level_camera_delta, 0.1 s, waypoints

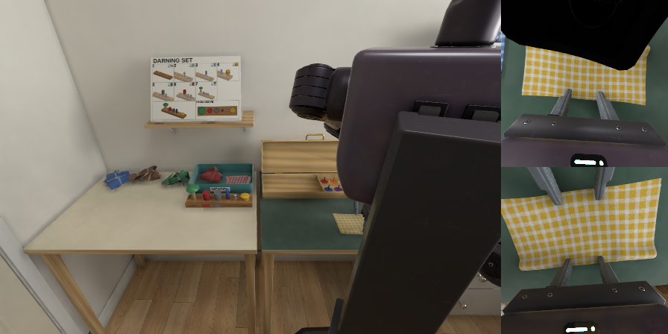R 471 669 676, 0 100 3, 100 0 -7, 49. L 479 664 789, -2 91 -41, -100 0 5, 48. Base. Camera 1482, -1 48 88, 100 2 0

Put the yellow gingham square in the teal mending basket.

R500501500500500500501 L500503500502501500500 B500500500
